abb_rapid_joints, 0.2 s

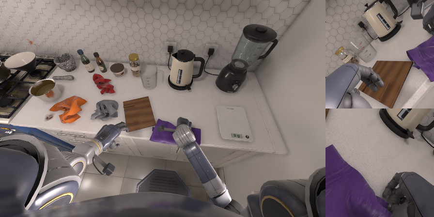R joints -8 -6 -28 105 -28 -73 45, 385 -57 433, -1 0 -100, 99 -14 -1, 29, tips 16 17 107, 16 77 108, 6 44 75, -10 40 66, -21 39 59. L joints -33 -66 30 139 36 -26 -10, 276 216 545, 24 -7 -97, -92 30 -25, 60, tips 15 -9 124, 24 -84 125, 6 -84 125, -10 -40 66, -21 -39 59. Torso joints 724. Base. Head 6 57. Camera 100 8 1095, 54 5 -84, 10 -100 0
T_ROB_R: MoveAbsJ [-7.7,-6.3,-28.2,105.0,-28.2,-72.5,44.9], vmax, fine, tool0;
T_ROB_R: g_MoveTo 28.8;
T_ROB_R: Set_thumb [16.3,16.8,107.2];
T_ROB_R: Set_index [16.0,77.4,107.6];
T_ROB_R: Set_middle [6.0,43.9,74.6];
T_ROB_R: Set_ring [-9.9,40.0,65.9];
T_ROB_R: Set_little [-20.9,39.0,59.5];
T_ROB_L: MoveAbsJ [-32.7,-66.2,30.5,139.3,36.3,-26.5,-10.4], vmax, fine, tool0;
T_ROB_L: g_MoveTo 60.2;
T_ROB_L: Set_thumb [15.1,-8.8,124.5];
T_ROB_L: Set_index [23.6,-83.8,125.2];
T_ROB_L: Set_middle [6.4,-84.1,125.2];
T_ROB_L: Set_ring [-10.2,-40.3,66.1];
T_ROB_L: Set_little [-21.2,-39.3,59.3];
Set_torso [724.4];
Set_base [0.0,0.0,0.0];
Set_head [5.6,57.3];

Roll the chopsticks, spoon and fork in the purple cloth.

T_ROB_R: MoveAbsJ [-7.7,-6.3,-28.2,104.8,-28.3,-72.2,44.9], vmax, fine, tool0;
T_ROB_R: Set_thumb [16.3,16.7,107.2];
T_ROB_R: Set_index [15.8,77.7,107.1];
T_ROB_R: Set_middle [6.0,43.9,74.7];
T_ROB_R: Set_ring [-10.7,40.1,66.2];
T_ROB_R: Set_little [-21.3,38.6,59.1];
T_ROB_L: g_MoveTo 60.1;
T_ROB_L: Set_thumb [15.0,-9.1,124.5];
T_ROB_L: Set_index [23.6,-83.2,125.2];
T_ROB_L: Set_middle [6.3,-84.0,125.2];
T_ROB_L: Set_ring [-10.4,-40.4,66.0];
T_ROB_L: Set_little [-21.1,-39.6,59.2];
